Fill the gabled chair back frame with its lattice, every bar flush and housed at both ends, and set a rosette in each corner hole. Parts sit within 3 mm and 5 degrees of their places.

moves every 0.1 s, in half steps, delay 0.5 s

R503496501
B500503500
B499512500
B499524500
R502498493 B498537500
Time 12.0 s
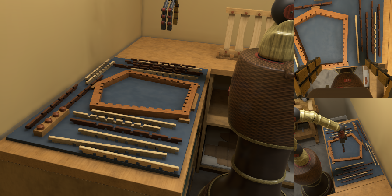C525 R529560573500600500533500594132e611429550

B497547500
B497554500
B497558500
B497560500
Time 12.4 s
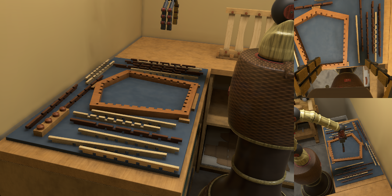C525 R528560570500600499533500594132e610429546

B496559500
B497554500
B497546500
B498537500
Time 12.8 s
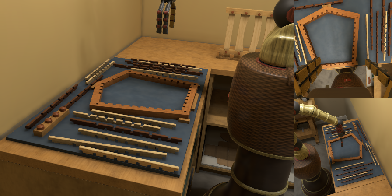C525 R523560549501600500533500594132e604429526

B498525500
B499512500
hold
hold
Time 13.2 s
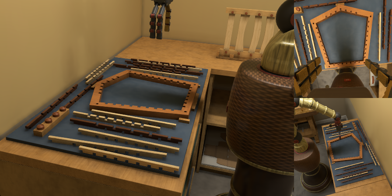C525 R516560528501600500533499594132e598429505

hold
hold
R493508485500500500460
R484524476500500500460
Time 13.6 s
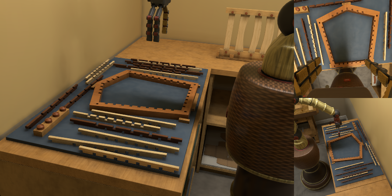C525 R515560522501600500533500594132e597429499

R467548456500498500460
R451568438
R441582420499496503500
R437588415499496503460
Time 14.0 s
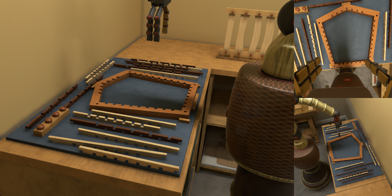C525 R515560521501600500533500594132e596429499

R437590413499496503460
R435590414499496503460
R437590413497496503460
R437588413497496503460
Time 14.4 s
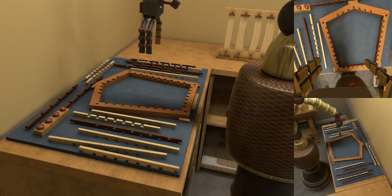C525 R505573510502600501532499595124e582435497

R438584417497496503460
R442578424499496503460
R457558442499498504460
R473536462497498505460
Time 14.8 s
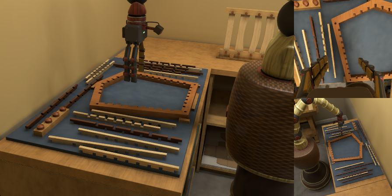C525 R492592492502600501530499595089e563447491

R489512485497498505466
hold
R501496502
hold
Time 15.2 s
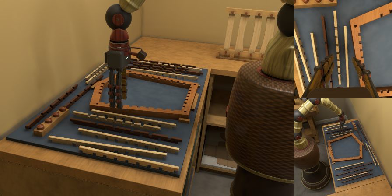C525 R480609477502600501528498596052e549460483

hold
hold
hold
R504492501
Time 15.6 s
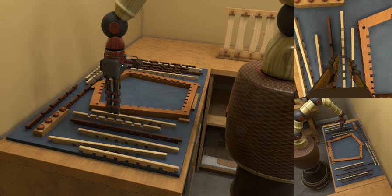C525 R479611475500600500527500596018e548462482

hold
hold
R503496501
hold
hold
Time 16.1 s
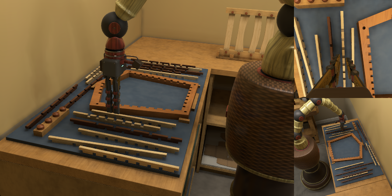C525 R478611475500600500527500596018e548462482

R503508501
R501520504500502500500
R501530504
R501530504
R505528503
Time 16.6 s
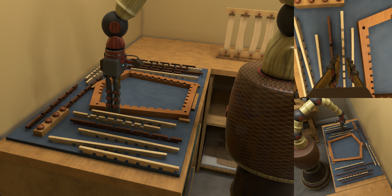C525 R479610475500600500527500596018e548461482

R503524501500500500500
R503522501
R503520501
R503512501
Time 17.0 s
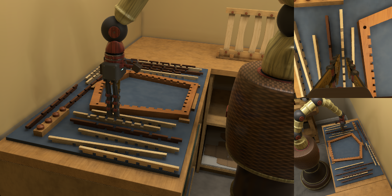C525 R478616475501600500528500596018e545465482

hold
hold
hold
R503496501500500500481
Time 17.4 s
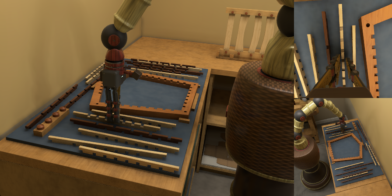C525 R478622475501600500528500596018e542469482

hold
hold
hold
hold
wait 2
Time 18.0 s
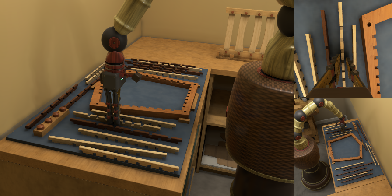C525 R478622476501600500528500596018e542469482

hold
R502490499
R502478499
R503456503
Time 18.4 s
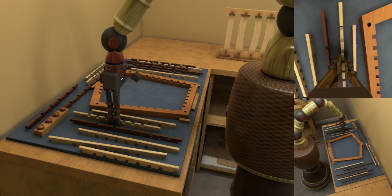C525 R478622476501600500528500596009e542469482

R507436508500504500500
R515432522500516500500
R530448543500532500500
R544472566499546498500
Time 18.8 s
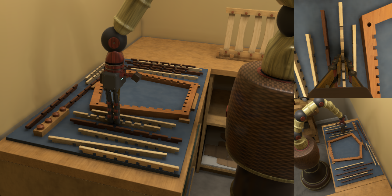C525 R478622475501600500528500596009e543468482

R554488584499558498500
R559494593500566500500
R561496594502568499500
R561496594502568499500
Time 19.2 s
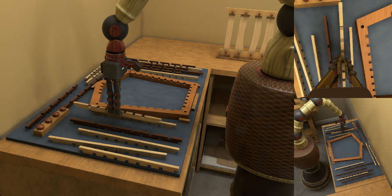C525 R480611478501600500534500594009e549460484

R561496594502568499500
R562498596502568499500
R562496596502568499500
R561498594501568497500
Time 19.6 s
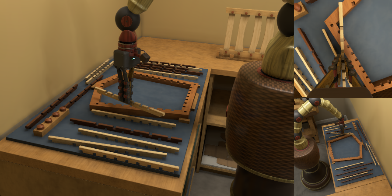C525 R491608495500600499569501572009e555455494

R559498594501568497500
R557506587501564497500
R549514575502554499500
R537520551502538499500
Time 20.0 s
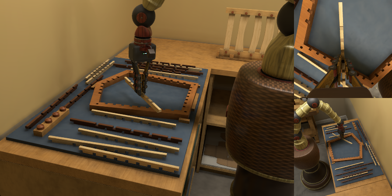C525 R503608513500600499595500532009e562452504

R519516527502520499500
R507510510502508499500
hold
hold
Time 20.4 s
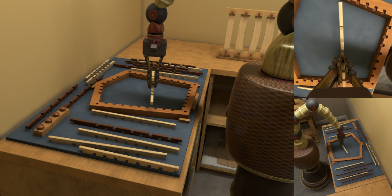C525 R514609531501600498599499487009e566451514

hold
hold
R501504502497500490500
R500512500496500482500
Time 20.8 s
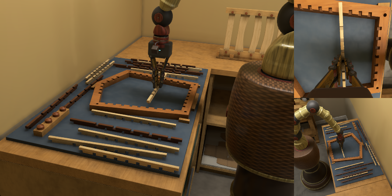C525 R518613536501600499596499473009e566452516

R500518500497500484500
R500516500
R504510499
R505508496
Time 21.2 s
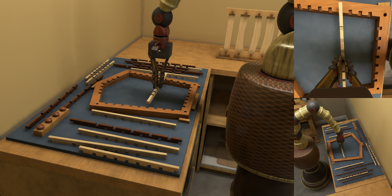C525 R518613536501600499596499474009e565453517

R503506497
R502506499
R503504503
R504502505
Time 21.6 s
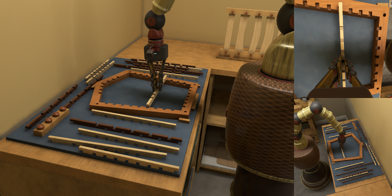C525 R517617536510599498596490474009e560457518

R504502507
R504502507
R502502508
R499502504
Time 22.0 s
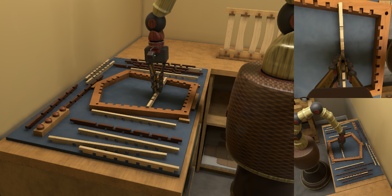C525 R518618536509600497596490474009e559458518

R497502503
R494502502
R492502502
hold
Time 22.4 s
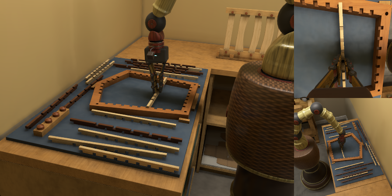C525 R518618536510600497596490474009e559458518

R496498501500500506500
R498498501501500510500
R501500502502500512500
R503500501502500512500
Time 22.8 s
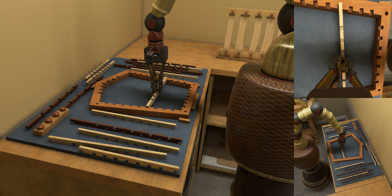C525 R517618537510599498596489473009e558459518

R504502501503500510500
R504504499502500508500
hold
R504500501501500502500
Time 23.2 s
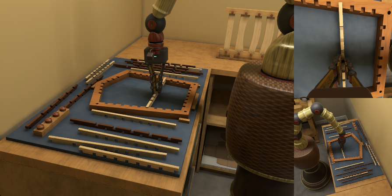C525 R517619536507600498596493474009e560458518

hold
hold
R502498499
R502498499500500500510
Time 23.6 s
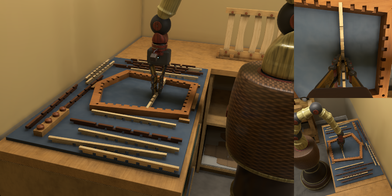C525 R517620536500600500596500474009e561457518

R502498499500500500508
hold
hold
hold
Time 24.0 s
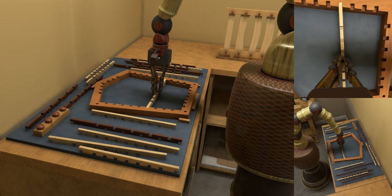C525 R517620536500600500596500474009e561457518

hold
R503490501
R503478501
R494460508
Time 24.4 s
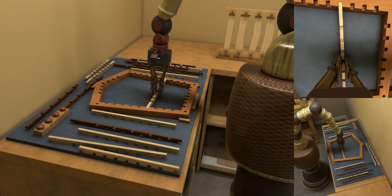C525 R517620536500600500596500474019e561457518

R481446519
R454446542
R427464567
R406484588
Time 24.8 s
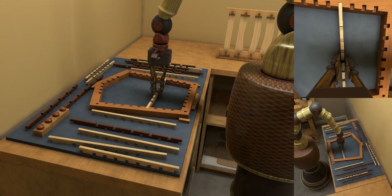C525 R517619536500600500596500474017e562456518

R397496598
R395496598
R395496598
R394494597
